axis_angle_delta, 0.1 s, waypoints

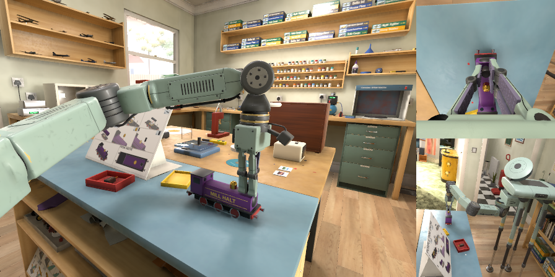R 697 -136 87, 0 -1 -100, -100 4 0, 14. Base. Camera 258 -315 294, 80 56 -20, 57 -82 2

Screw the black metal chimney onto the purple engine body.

position: 0.0 0.0 0.0; rotation: 0.01 -0.01 -1.00 31.4; gripper: 1.0
base: 0.0 0.0 0.0
